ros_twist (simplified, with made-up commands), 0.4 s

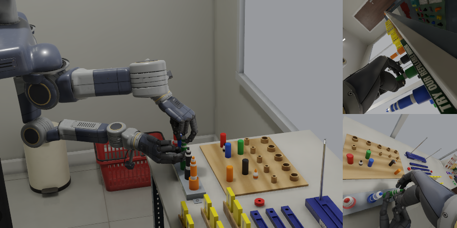R 478 -225 125, 0 0 -100, 64 -77 0, 16, tips 15 32 124, 24 64 125, 6 62 125, -10 42 56, -22 41 51. L 473 -225 70, 94 -35 -5, 35 94 -1, 12, tips 15 -33 125, 24 -60 126, 6 -60 125, -10 -43 56, -22 -42 51. Base. Camera -190 -1640 905, 37 83 -41, 91 -42 -4

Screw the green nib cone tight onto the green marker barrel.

right_twist: {linear: {x: -0.006, y: -0.003, z: -0.001}, angular: {x: 0.01, y: 0.00, z: 1.98}}
right_gripper: {position: 0.020}
right_thumb: {thumb_x: 0.000, thumb_y: -0.003, thumb_z: 0.000}
right_index: {index_x: 0.000, index_y: 0.000, index_z: 0.000}
right_middle: {middle_x: 0.000, middle_y: 0.003, middle_z: 0.000}
right_ring: {ring_x: 0.001, ring_y: -0.006, ring_z: 0.016}
right_little: {little_x: 0.000, little_y: -0.003, little_z: 0.017}
left_twist: {linear: {x: 0.000, y: -0.001, z: 0.000}, angular: {x: 0.00, y: 0.00, z: 0.00}}
left_gripper: {position: 0.000}
left_thumb: {thumb_x: 0.000, thumb_y: 0.000, thumb_z: 0.000}
left_index: {index_x: 0.000, index_y: 0.000, index_z: 0.000}
left_middle: {middle_x: 0.000, middle_y: 0.000, middle_z: 0.000}
left_ring: {ring_x: 0.000, ring_y: 0.000, ring_z: 0.000}
left_little: {little_x: 0.000, little_y: 0.000, little_z: 0.000}
cmd_vel: {linear: {x: 0.000, y: 0.000}, angular: {z: 0.000}}
